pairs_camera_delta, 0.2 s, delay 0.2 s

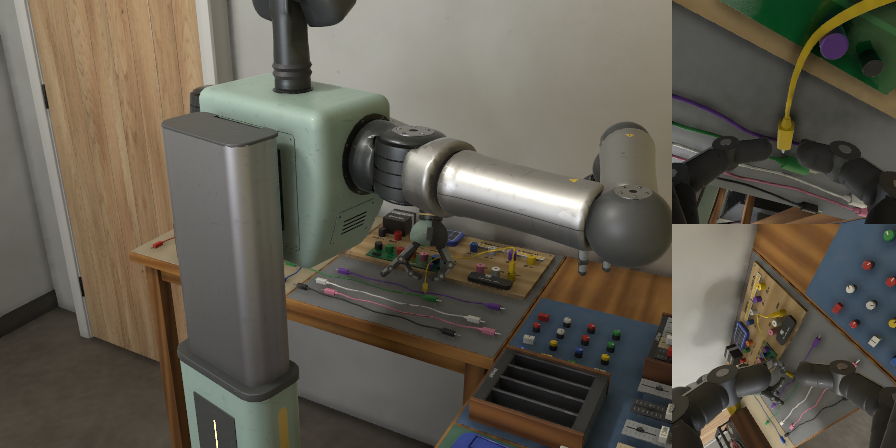R 477 -6 1386, 8 36 93, 8 93 -37, 16, tips 0 -18 129, 23 99 132, 0 16 130, -23 102 129. L 218 137 1745, -8 100 4, 99 9 -11, 16, tips 0 18 129, 23 -101 131, 0 -16 131, -23 -102 130. Base. Camera 849, -3 -91 -40

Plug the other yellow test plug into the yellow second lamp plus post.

R: position x=+0 y=+0 z=+0 rotation rx=-0.1 ry=+0.0 rz=+0.0 grip=-1 thumb thumb_x=+0 thumb_y=+1 thumb_z=-1 index index_x=+0 index_y=+3 index_z=-3 middle middle_x=+0 middle_y=+0 middle_z=+0 ring ring_x=+0 ring_y=+0 ring_z=+0 | L: position x=+0 y=+10 z=+5 thumb thumb_x=+0 thumb_y=+0 thumb_z=+1 index index_x=+0 index_y=-3 index_z=-2 middle middle_x=+0 middle_y=+0 middle_z=+0 ring ring_x=+0 ring_y=-2 ring_z=-2 | base forward=+0 left=+0 turn_left=+0.0
